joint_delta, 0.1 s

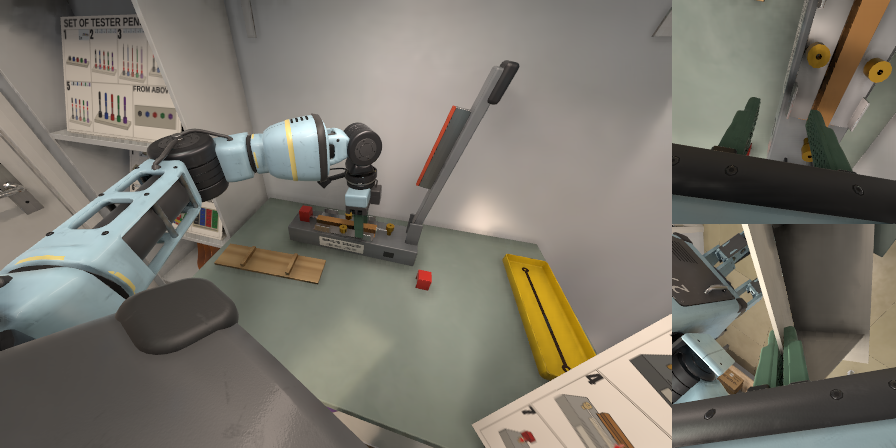R joints 154 65 -110 107 -40 107 -8, 353 -311 281, -41 28 -87, 72 -49 -50, 3. L joints 119 45 -92 86 95 -87 -28, 571 267 116, 3 -7 -100, 94 34 0, 48. Torso joints 425. Base. Head 37 39. Camera 173 51 485, 62 46 -63, 60 -80 0

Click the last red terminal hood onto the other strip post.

R503499502497504504502498 L500443490497504527553500 T498 B500500500 E500500
